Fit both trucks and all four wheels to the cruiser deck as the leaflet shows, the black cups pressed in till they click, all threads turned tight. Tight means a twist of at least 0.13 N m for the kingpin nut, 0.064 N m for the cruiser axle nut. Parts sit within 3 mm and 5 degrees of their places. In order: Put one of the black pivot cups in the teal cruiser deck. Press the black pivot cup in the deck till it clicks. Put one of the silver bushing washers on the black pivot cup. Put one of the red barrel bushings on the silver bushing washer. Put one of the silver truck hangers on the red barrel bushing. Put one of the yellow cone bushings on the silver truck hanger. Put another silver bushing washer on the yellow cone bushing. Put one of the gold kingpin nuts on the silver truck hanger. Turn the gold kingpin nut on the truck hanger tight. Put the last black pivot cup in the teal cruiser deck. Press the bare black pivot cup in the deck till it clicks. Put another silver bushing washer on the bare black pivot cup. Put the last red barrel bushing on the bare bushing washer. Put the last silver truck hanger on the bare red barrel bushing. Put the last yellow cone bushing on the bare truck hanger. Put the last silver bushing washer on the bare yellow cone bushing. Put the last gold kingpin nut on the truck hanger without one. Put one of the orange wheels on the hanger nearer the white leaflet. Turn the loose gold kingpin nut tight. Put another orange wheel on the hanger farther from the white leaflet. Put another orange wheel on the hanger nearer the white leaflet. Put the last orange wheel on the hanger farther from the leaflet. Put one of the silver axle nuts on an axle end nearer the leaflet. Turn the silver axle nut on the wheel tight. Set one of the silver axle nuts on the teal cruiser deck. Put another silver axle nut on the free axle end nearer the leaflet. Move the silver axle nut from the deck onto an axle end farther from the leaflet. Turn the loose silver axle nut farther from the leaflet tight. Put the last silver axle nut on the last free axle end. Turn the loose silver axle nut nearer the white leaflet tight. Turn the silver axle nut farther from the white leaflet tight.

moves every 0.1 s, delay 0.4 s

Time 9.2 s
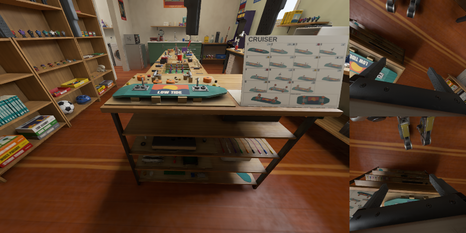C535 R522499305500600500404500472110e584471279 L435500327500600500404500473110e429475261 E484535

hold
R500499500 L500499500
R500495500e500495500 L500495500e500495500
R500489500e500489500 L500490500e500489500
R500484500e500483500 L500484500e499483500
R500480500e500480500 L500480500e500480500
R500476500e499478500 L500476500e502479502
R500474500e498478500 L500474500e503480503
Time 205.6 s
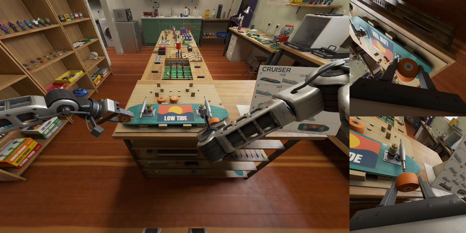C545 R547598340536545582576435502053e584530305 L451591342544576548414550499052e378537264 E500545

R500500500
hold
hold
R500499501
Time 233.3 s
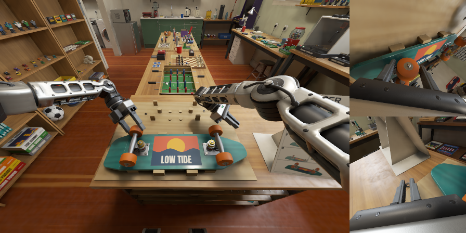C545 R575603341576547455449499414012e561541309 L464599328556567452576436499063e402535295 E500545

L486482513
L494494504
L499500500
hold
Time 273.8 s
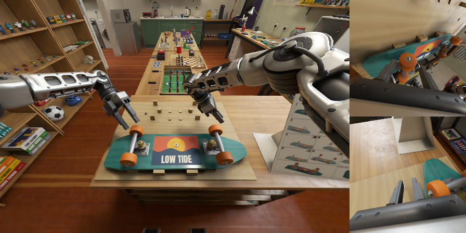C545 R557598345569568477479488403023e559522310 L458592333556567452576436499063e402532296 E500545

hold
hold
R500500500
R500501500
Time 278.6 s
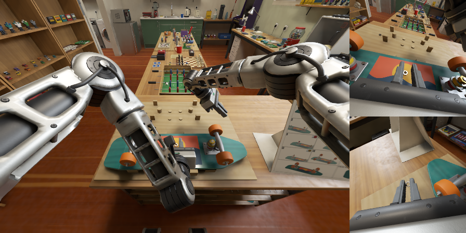C545 R559591348573564476469500405012e561525310 L504598319500544590600500500019e462529308 E500545

L500513501
L500509501
L500506500
hold
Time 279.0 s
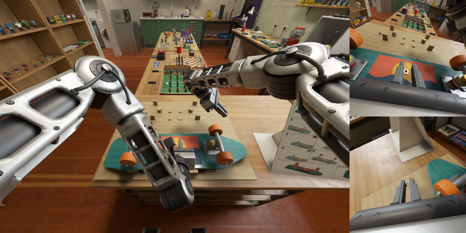C545 R559591348573564477469500405012e561525310 L503601319500544590600500500019e463531308 E500545

hold
L500501500500500500481
hold
hold
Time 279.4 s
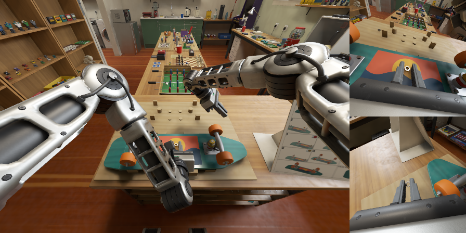C545 R560591348573564476469500405012e561525310 L503605320500544590600500500019e463534308 E500545

hold
hold
hold
L500495500
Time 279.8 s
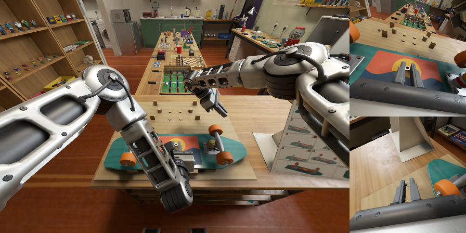C545 R560591348573564476469500405012e561525310 L503605320500543590600500500014e464534308 E500545

L499489500498500500500
L494483504494500500500
L487481507488500501500
L478481511477500501500e444455502
L473481513467500501500
L470482513463500500500
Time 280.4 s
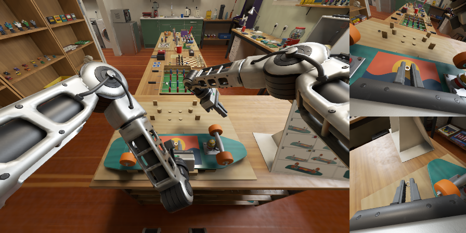C545 R559591348573564476469500405012e561525310 L503603319500544590600500500014e462532308 E500545

L468484513462500500500
L467486514462500500500
L467488514462500500500
L466491514462500500500
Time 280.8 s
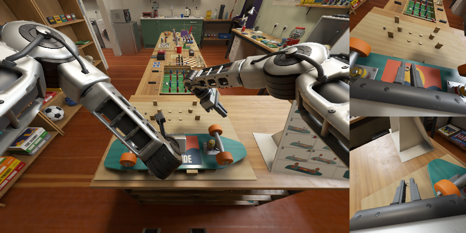C545 R559591348573564476469500405012e561526310 L495595324499571571600502500014e440515309 E500545

L465494513462500500500
L467498511464501500500
L470502511467501500500
L475505510475501500500
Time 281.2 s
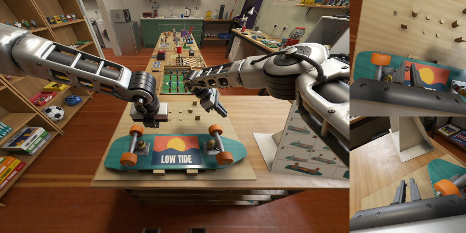C545 R560591348573564477469500405012e561526310 L480588330499597522600501500014e416508300 E500545

L482509508486500500500
L489508505495500500500
L495504503
hold
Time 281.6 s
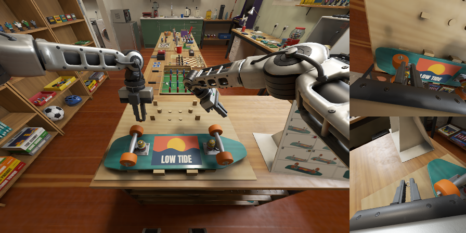C545 R560591348573564477469500405012e561526310 L466587336499595469600500499014e417517303 E500545

hold
hold
hold
L500499500
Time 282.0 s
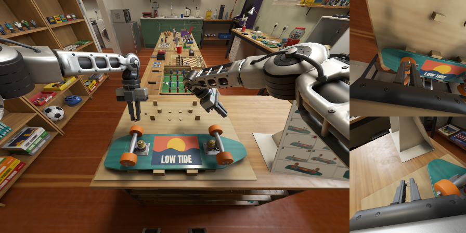C545 R560591348573564476469500405012e561526310 L461589338500590457600500499014e420522305 E500545

hold
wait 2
L501507500500499500500
L502515500499498500500
L503518500499498500500
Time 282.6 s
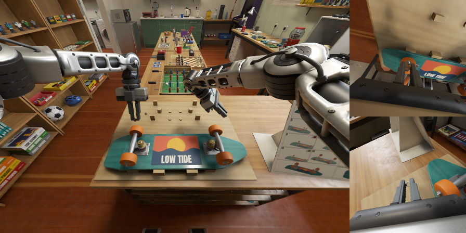C545 R559591348573564476469500405012e561526310 L461589338500590457600500499014e420522305 E500545

L503517500500498500500
L502511499
L500506498
hold
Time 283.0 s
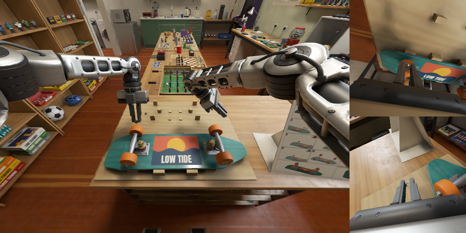C545 R559591348573564477469500405012e561526310 L462594338501590456600500501014e421525306 E500545

hold
hold
L501500498
L501500497
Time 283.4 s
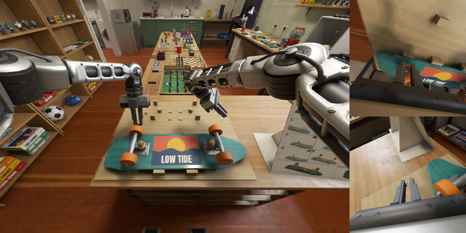C545 R559591348573564476469500405012e561526310 L462598338501590457600500502014e421526306 E500545

L500501497
L500501497
L500501497
L500500497
hold
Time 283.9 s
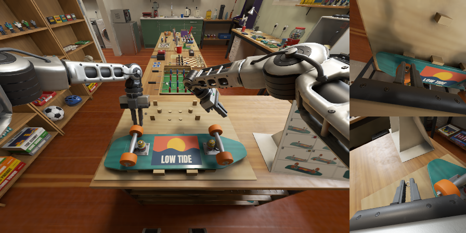C545 R559591348573564476469500405012e561526310 L462598337501590457600500502014e420526305 E500545

L501499498499500498500
L501499499499500489500
L502499499500500478500
L502499499500500472500
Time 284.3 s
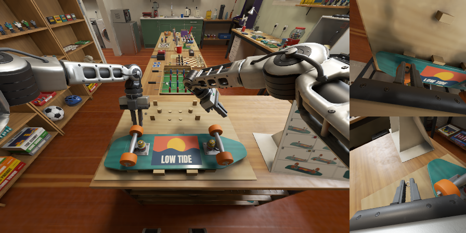C545 R559591348573564476469500405012e561526310 L462598336501590457600500502014e420526305 E500545

L502499499500500474500
L501499502500500484500
L501499504
L501499505
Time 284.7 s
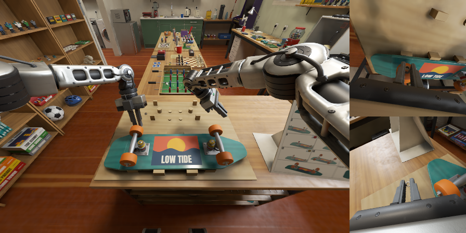C545 R560591348573564476469500405012e561526310 L462598336520588457598478502014e414528303 E500545

hold
L500499502500499500500
hold
L500499502500499500510
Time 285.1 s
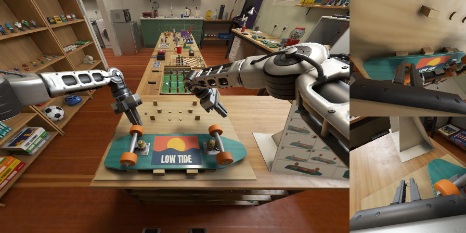C545 R560591348573564477469500405012e561526310 L463598337537582457591459501014e408533300 E500545

L500499502500499500506
hold
hold
L499500501
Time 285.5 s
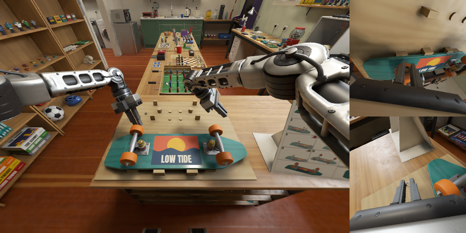C545 R560591348573564477469500405012e561526310 L463598337537582457591459502014e408533300 E500545

L497494504
L495489505501500502504
L497489503507499508500
L499493500515497515500
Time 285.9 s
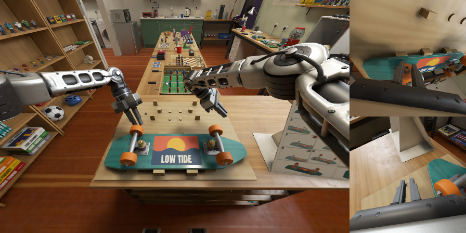C545 R559591348573564476469500405012e561526310 L463598337538582457591459502020e408533300 E500545

L501494497522496521500
L502495495525496523500e496463493
L503496495521496519500e501471496
L502498496515497513500e503481498
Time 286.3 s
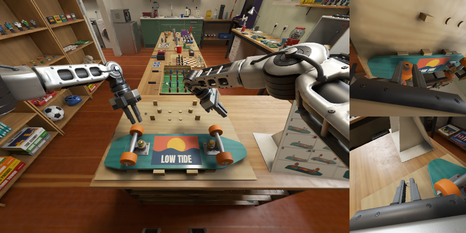C545 R560591348573564476469500405012e561526310 L462594339531588464594467501024e408530299 E500545

L501499498507498507500
hold
R500500500 L500500499500500500500
hold
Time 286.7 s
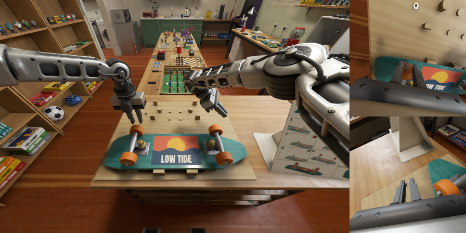C545 R559591348573564476469500405012e561526310 L462592337504600496600496500024e405517297 E500545

hold
L503503500500501500476
L505506499
L504506499
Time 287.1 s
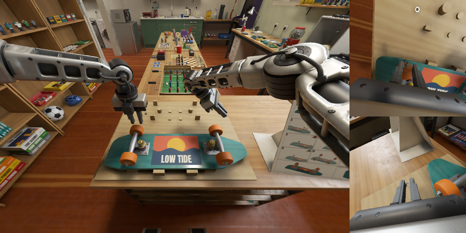C545 R559591348573564477469500405012e561526310 L462592337500600500600500501024e406514297 E500545

L501504500
L500504500
L499506500
L495504500
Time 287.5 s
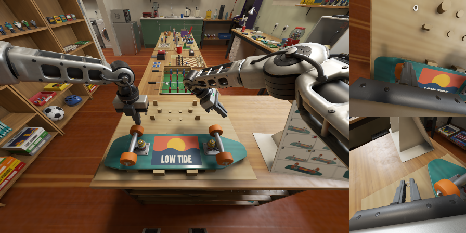C545 R559591348573564476469500405012e561526310 L464593336500600500600500500000e407515297 E500545

L491502500
L488502500
L488501500
L492499500
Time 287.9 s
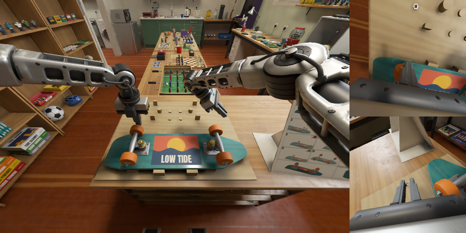C545 R559591348573564477469500405012e561526310 L463595336500600500600500500000e407516298 E500545

L500495500
L510495500
L516499500
L511503501
